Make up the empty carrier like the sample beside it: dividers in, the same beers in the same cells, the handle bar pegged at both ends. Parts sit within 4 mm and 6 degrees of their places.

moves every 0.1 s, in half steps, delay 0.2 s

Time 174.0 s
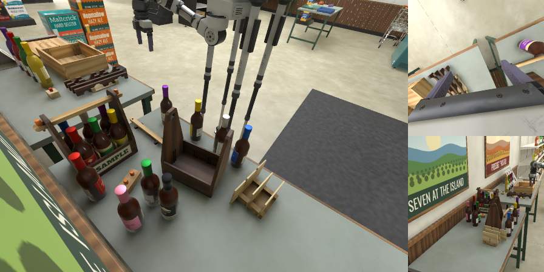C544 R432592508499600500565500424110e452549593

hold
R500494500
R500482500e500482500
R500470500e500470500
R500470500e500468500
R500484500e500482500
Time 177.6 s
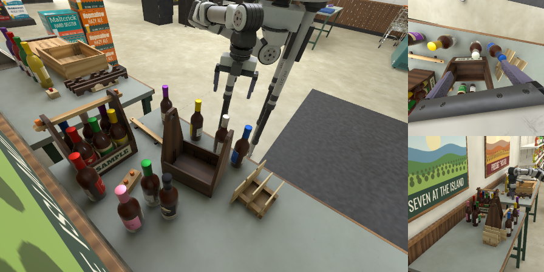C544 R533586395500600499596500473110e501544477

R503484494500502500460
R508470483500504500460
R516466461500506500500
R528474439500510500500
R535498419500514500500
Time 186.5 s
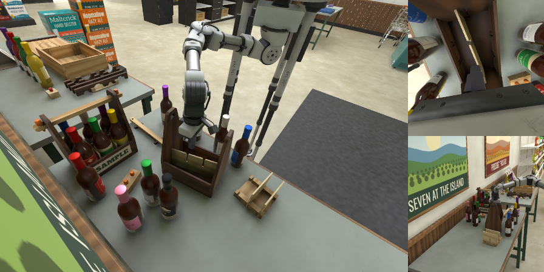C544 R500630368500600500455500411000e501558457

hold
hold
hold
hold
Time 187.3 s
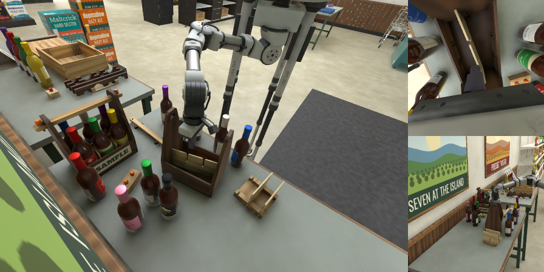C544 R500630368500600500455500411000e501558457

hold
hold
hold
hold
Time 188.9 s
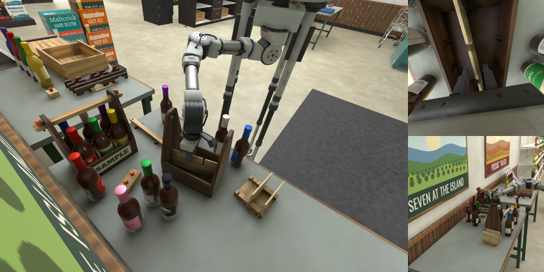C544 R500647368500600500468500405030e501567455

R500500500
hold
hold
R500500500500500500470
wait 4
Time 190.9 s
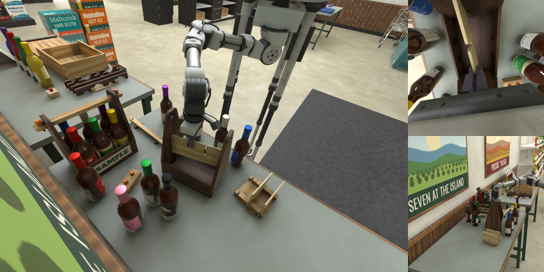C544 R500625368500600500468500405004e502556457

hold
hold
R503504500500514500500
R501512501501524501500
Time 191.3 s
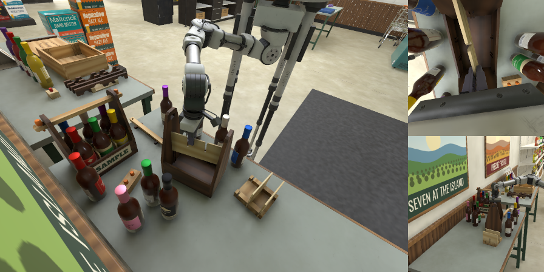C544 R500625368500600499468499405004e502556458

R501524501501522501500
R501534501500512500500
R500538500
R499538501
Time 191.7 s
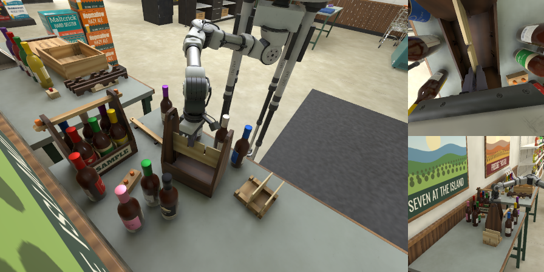C544 R500629369500600500455500410004e501557457

R500544500
R500550500
R500554500
R500554500
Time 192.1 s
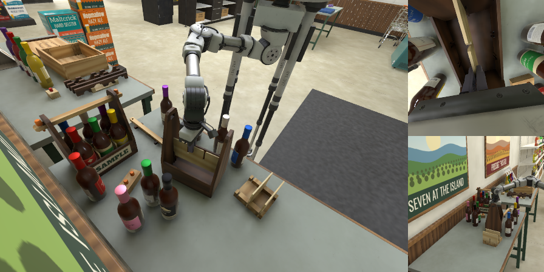C544 R500638369500600500455500411004e501562457

R500544500
R500532500
R500516500
R500506500
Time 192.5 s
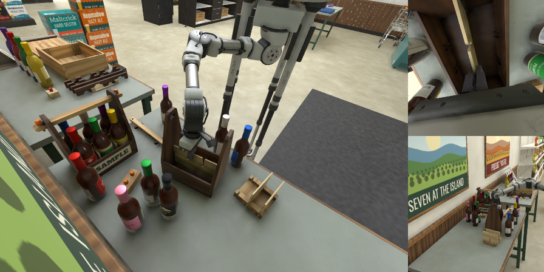C544 R500647369500600499455500411004e501566456

hold
hold
R500502500500502500526
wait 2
R500502500500500500500
hold
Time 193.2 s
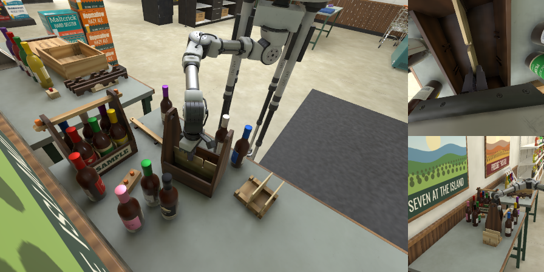C544 R500647369500600499454499411004e500567456

hold
R500500500
hold
R500490500
R500468500
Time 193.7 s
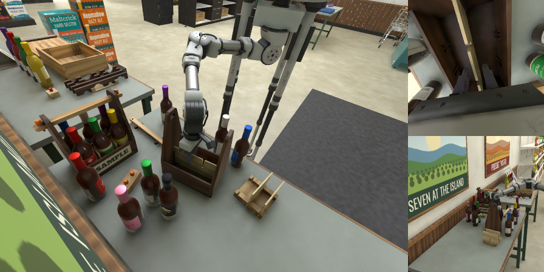C544 R500648369500600499454499411030e500567456

R501440501500504500500
R509414505500514500500
R522398512500526500500
R541396523500536500500
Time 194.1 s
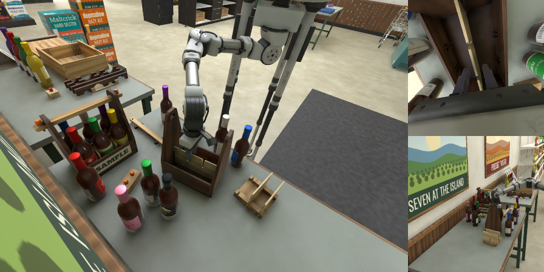C544 R500640369500600499453499412030e501561457

R564406531500544500500
R584422532500552500500
R600438526501556499500e507466517
R608452514501560499500e506486497
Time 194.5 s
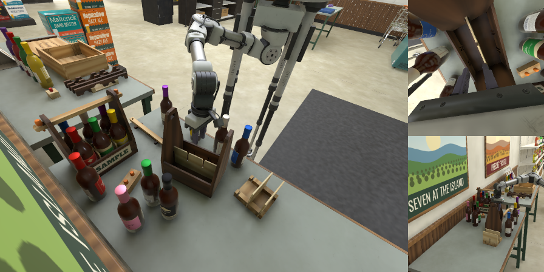C544 R510620374499600499431499427030e502547463

R614464495500562497500e507502471
R616476478500564497500e516496450
R616488464501566499500e520506430
R611500452500568500500e528512415
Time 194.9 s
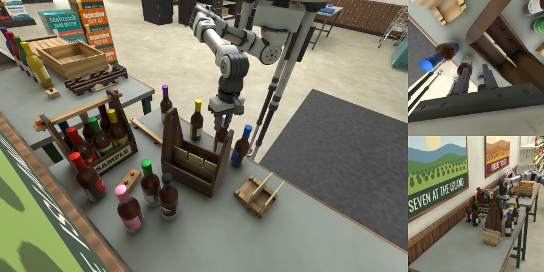C544 R532610375500600499407500462030e504545459

R606512439500568500500e538510407
R598522430500566500500
R592530424500566500500
R588540420499564499500
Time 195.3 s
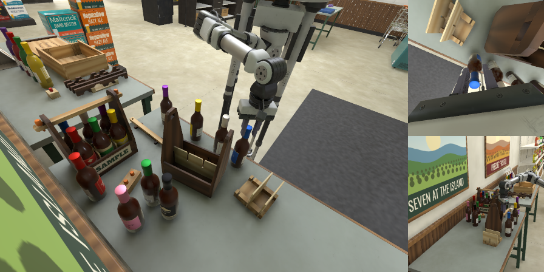C544 R554611365500600500400500508030e512547441

R582550418499560499500
R576560415497556500500
R565568422497548500500
R555574433497540500500
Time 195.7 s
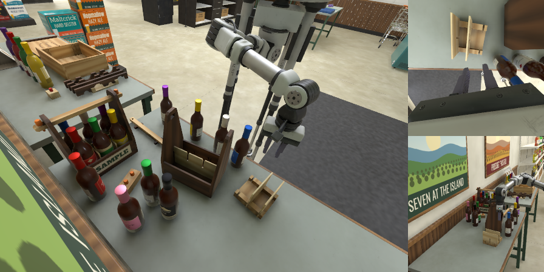C544 R569618351500600500411500545030e522549426

R536572454500530500500
R517560475500518500500
R502540491
R499518499497502500500
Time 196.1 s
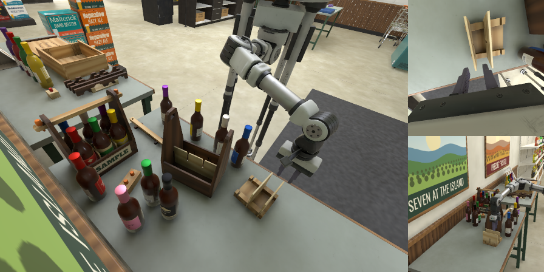C544 R581632337500600500427500569030e534557412

hold
R500500500
hold
R499508501
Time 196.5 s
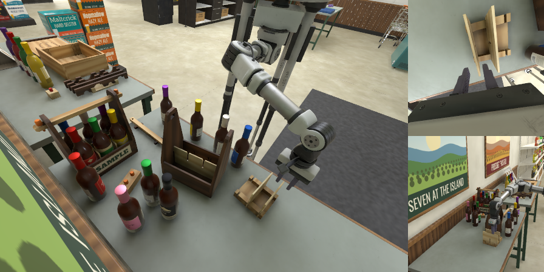C544 R582637336500600499430501571030e535560411

R496518502501500499500
R496532502
R497542500
R499542501
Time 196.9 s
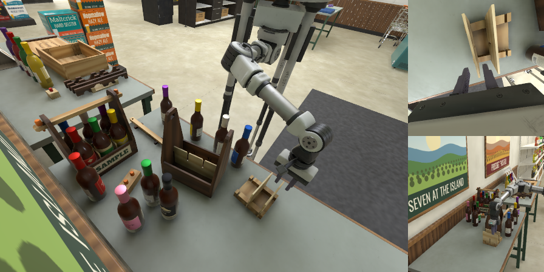C544 R581641337501600499430501571030e535562411

R497532500
R500520500
hold
R500502500
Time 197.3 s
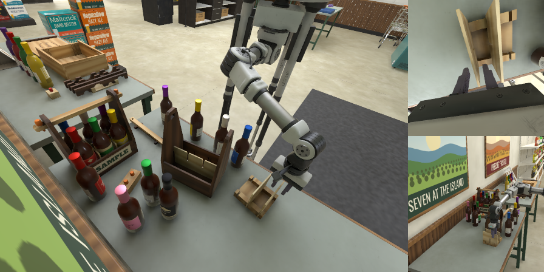C544 R581647337501600499430501571030e535565410

hold
hold
R500500500500500500470
hold
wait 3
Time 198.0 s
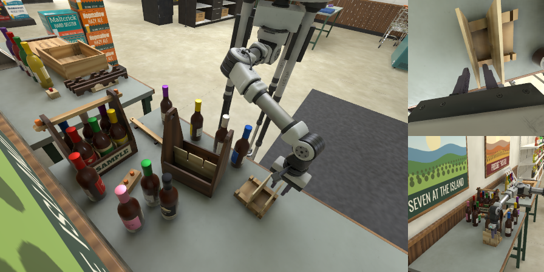C544 R581648337501600499430501571029e535565410

hold
hold
hold
R500488500
R500468500
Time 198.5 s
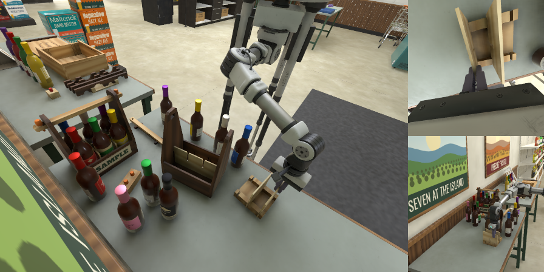C544 R581648337501600499430501571004e535565410

R497440500
R492412503500498500500
R481390510500496500500
R468378517500494500500
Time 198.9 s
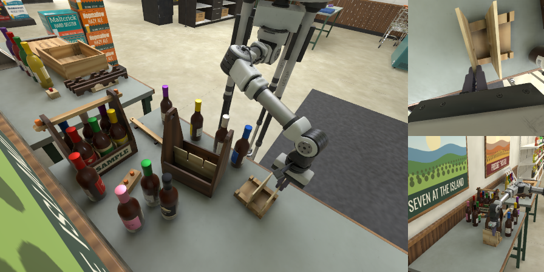C544 R580640337501600499430501571004e534559412

R455374524500494500500
R446376527500492500500
R439380532500492500500e467456548
R434384535503492500500e463478547
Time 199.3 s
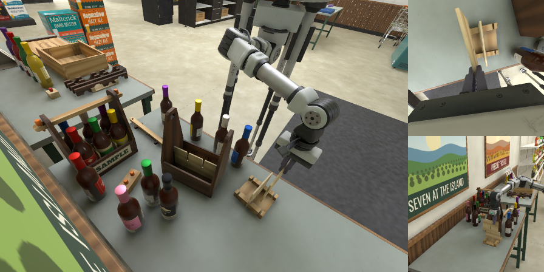C544 R575618340500600499427501569004e530550418

R428388538503490500500e466478547
R424392537500490500500
R420398541500490500500
R413404546500488500500
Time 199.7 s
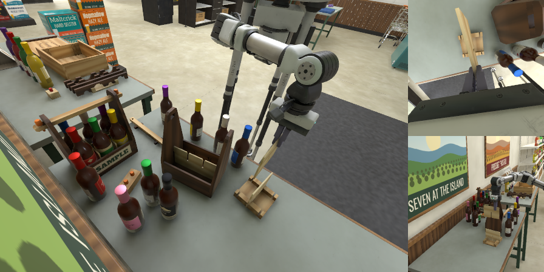C544 R559591347500600499423501563004e522540430

R405422549500488500500
R398444554500490500500
R398478554501492501500
R402514552501492501500
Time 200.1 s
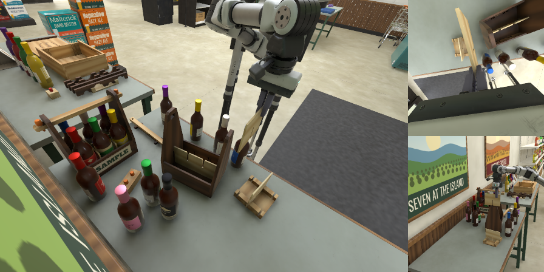C544 R541574357500600498418501557004e516535443

R417554544501490501500
R433588536500490500500
R450612525500492500500
R466628517500494500500
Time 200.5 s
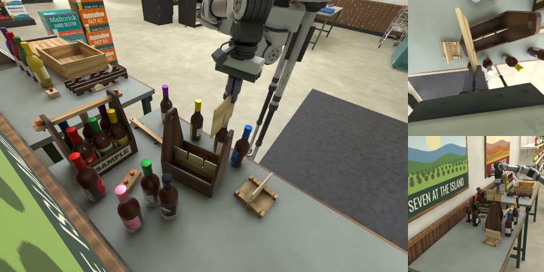C544 R523578367500600499414500552004e508540455

R479630511500494500500
R488626505500494500500
R493608502500494500500
R497584500
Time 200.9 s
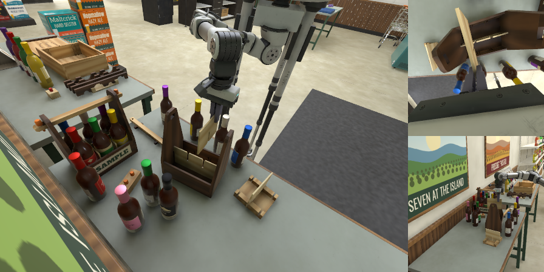C544 R517604370500600499412501547004e502552459

R499552501
R500524500
hold
hold
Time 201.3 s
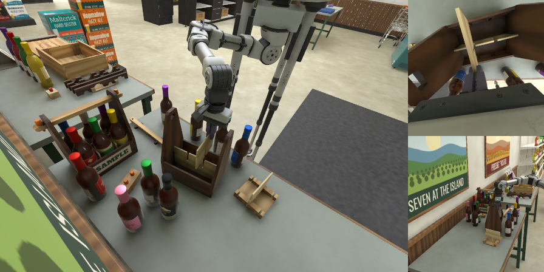C544 R516619370500600499411501545004e501558459

hold
R503510503496500504500
R505522507490500508500
R505532507488498508500
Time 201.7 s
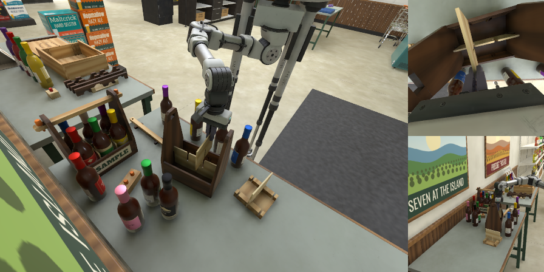C544 R516620370500600498411500546004e501558459

R503532506488500505500
R503530503492500503500
R499526501
R499518501
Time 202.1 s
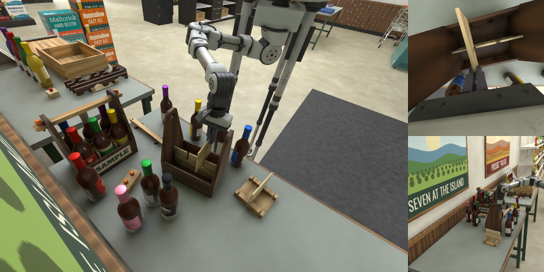C544 R517626372495599490411500545004e499560464

R500512503504500498500
R500508500510500495500
R500508494514500494500
R498514493511500494500
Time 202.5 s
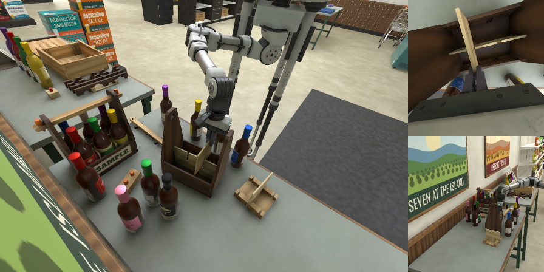C544 R517629372497600493411500545004e499562462

R498522496508500497500
R497534497504500498500
R497544497
R498554496501500499500
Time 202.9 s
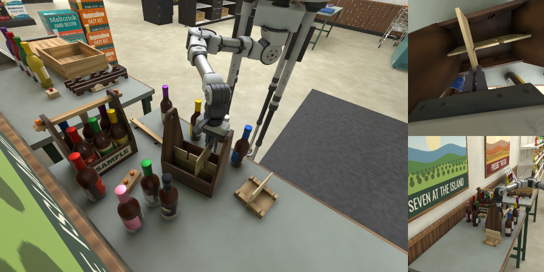C544 R516633371499600499411500545004e500564458

R499558499
R500552500
R499540499e499528501
R500522500
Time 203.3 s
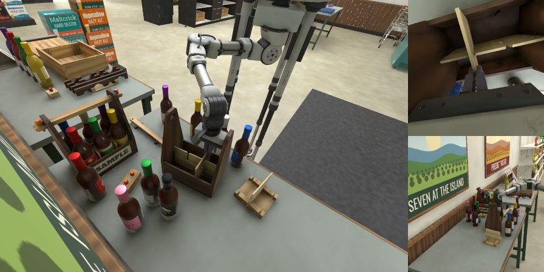C544 R516644370500600500411500545004e500570457

hold
hold
R499500499500500500526
hold
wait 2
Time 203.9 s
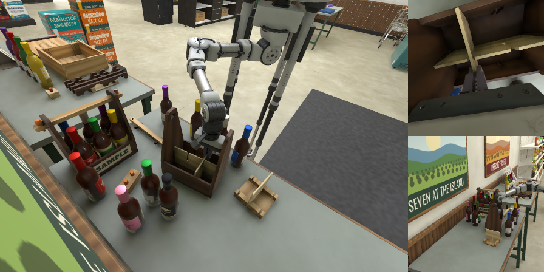C544 R516647370500600500411500545004e500573457

hold
hold
R501496501
R501480501
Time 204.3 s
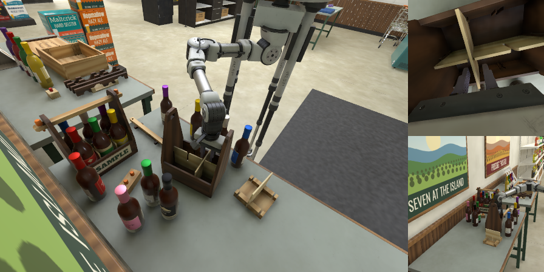C544 R516647370500600500411500545030e500573457

R500458503
R502434510500502500500
R507420522500504500500
R519410539500508500500
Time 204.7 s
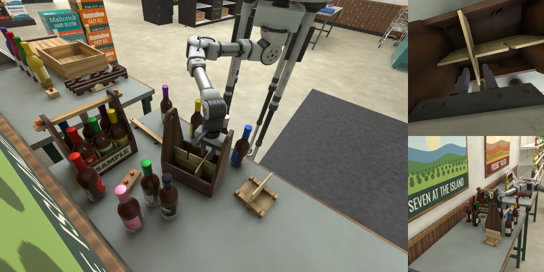C544 R516642370500600500411500545030e500569458

R534410549500512500500
R556424537500512500500
R574440513500512500500
R592460481501514499500
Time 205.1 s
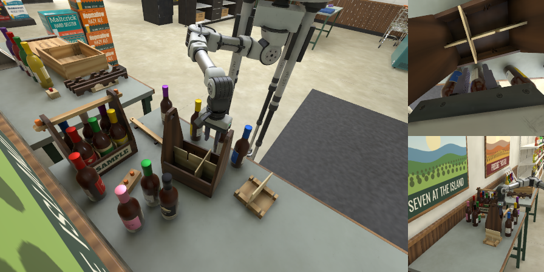C544 R521624378500600499414500551030e499558465

R603474458501518499500
R607490441500518500500
R607500432500518500500
R604514427500516500500
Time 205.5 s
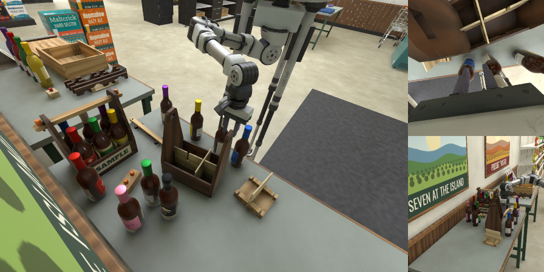C544 R540616374500600500420500560030e504553453

R596524423499514499500
R588538420499512499500e553526405
R578550422499510499500e556540408
R562564434500506500500
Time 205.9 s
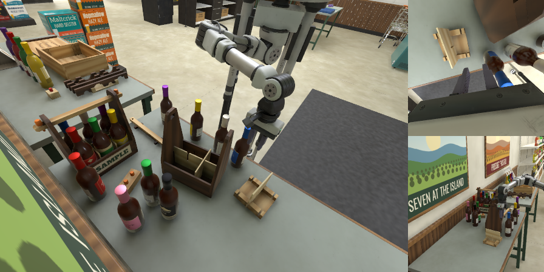C544 R560620359500600499427500568030e514555432

R544570448
R522564469
R509548487497500500500
R500528497
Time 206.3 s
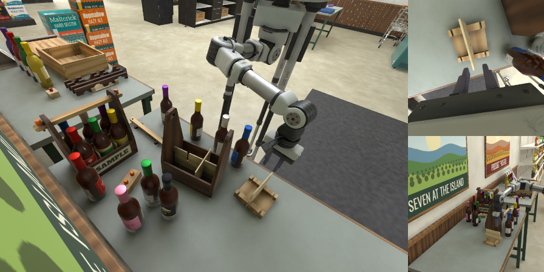C544 R572632346500600500430500571030e523563420

hold
hold
hold
R501512501
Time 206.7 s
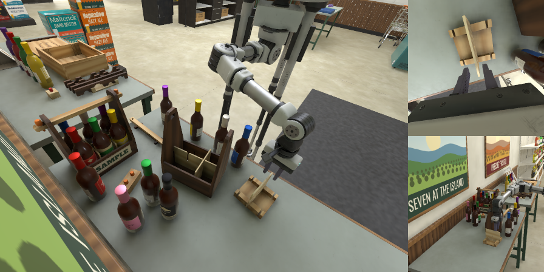C544 R572637345500600499430501571030e523565420

R501526501
R501540501
R499542499
R499536499
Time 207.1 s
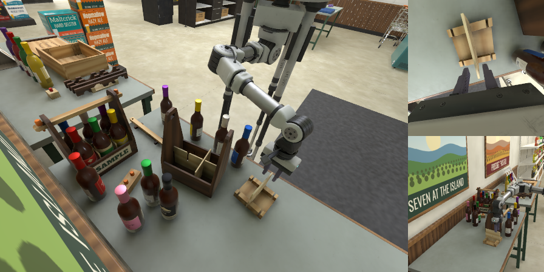C544 R572642346500600499430501571030e523567419

R499528501
R500514500
hold
hold
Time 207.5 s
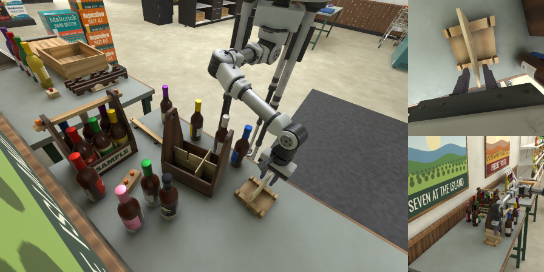C544 R572648346500600499430501571030e523570419

R500500500
R500500500500500500470
hold
hold
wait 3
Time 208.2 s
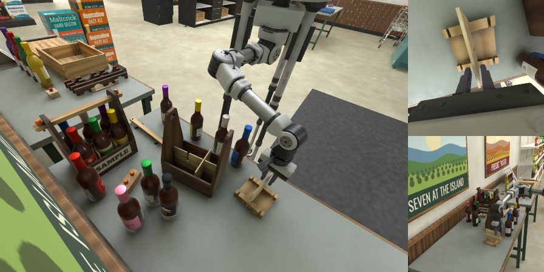C544 R572648346500600499430501571015e523570419

R500498500
R500482500
R500458500
R497430500
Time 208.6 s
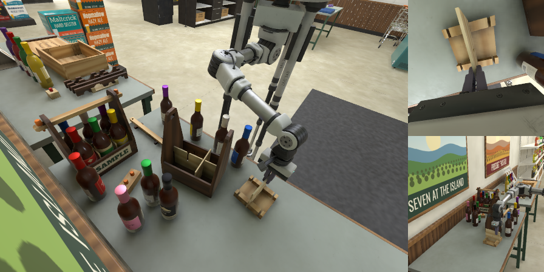C544 R572647346500600499430501571004e523570419

R493408502
R488388505500498500500
R479378508501496499500
R470376513501494499500
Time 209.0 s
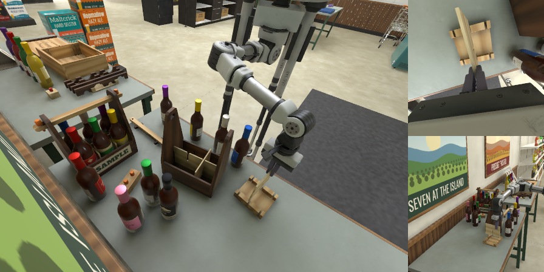C544 R571632346500600499430501571004e523564420

R463378515500492500500
R456380516500492500500
R450382520501492501500
R442386523501490501500
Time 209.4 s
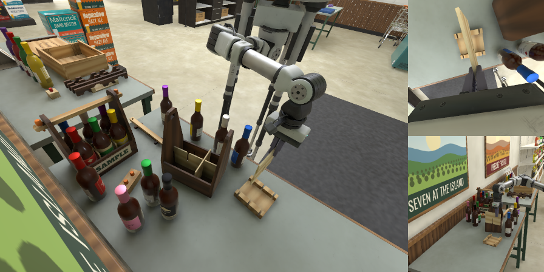C544 R564604349500600498426501567004e520549428

R439390526500490500500
R429400531500490500500
R421410534500490500500
R411430539500490500500
